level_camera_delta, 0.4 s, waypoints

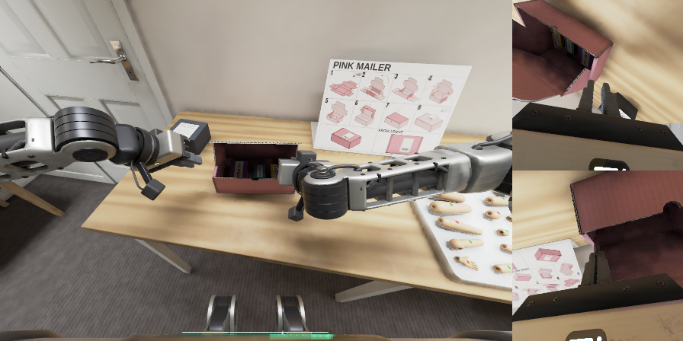R 105 329 322, 1 53 85, -100 -2 2, 2. L -159 309 302, 37 78 51, -90 43 -1, 15. Base. Head 0 49. Camera 1246, 0 75 66, 100 0 0

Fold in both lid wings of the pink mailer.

R500501501499500500498 L502483500466510457535 B500500500
